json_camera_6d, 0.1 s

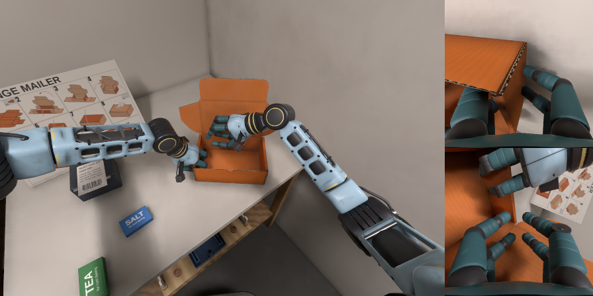R -28 -42 621, -79 18 59, -55 -62 -56, 16, tips 19 -19 133, 19 13 131, -19 13 131, -19 -13 131. L -85 58 666, 29 40 87, -96 11 27, 5, tips 18 12 128, 19 -9 128, -19 -10 129, -19 10 128. Base. Head -6 48. Camera 565, 0 -67 -75
{"right": {"position": [-0.028, -0.042, 0.621], "rotation": [-0.269, 0.765, -0.586, -0.554, -0.620, -0.556], "gripper": 0.016, "thumb": [0.019, -0.019, 0.133], "index": [0.019, 0.013, 0.131], "middle": [-0.019, 0.013, 0.131], "ring": [-0.019, -0.013, 0.131]}, "left": {"position": [-0.085, 0.058, 0.666], "rotation": [-0.008, 0.908, -0.419, -0.957, 0.115, 0.267], "gripper": 0.005, "thumb": [0.018, 0.012, 0.128], "index": [0.019, -0.009, 0.128], "middle": [-0.019, -0.010, 0.129], "ring": [-0.019, 0.010, 0.128]}, "base": [0.000, 0.000, 0.000], "head": [-0.099, 0.839]}

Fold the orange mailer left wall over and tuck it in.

{"right": {"position": [0.040, -0.029, 0.610], "rotation": [-0.147, 0.790, -0.595, -0.671, -0.521, -0.527], "gripper": 0.009, "thumb": [0.019, -0.013, 0.131], "index": [0.019, 0.013, 0.131], "middle": [-0.019, 0.013, 0.131], "ring": [-0.019, -0.012, 0.131]}, "left": {"position": [-0.085, 0.059, 0.667], "rotation": [-0.008, 0.907, -0.421, -0.956, 0.116, 0.269], "gripper": 0.000, "thumb": [0.018, 0.004, 0.125], "index": [0.019, 0.006, 0.119], "middle": [-0.019, 0.009, 0.118], "ring": [-0.019, -0.006, 0.121]}, "base": [0.000, 0.000, 0.000], "head": [-0.100, 0.838]}
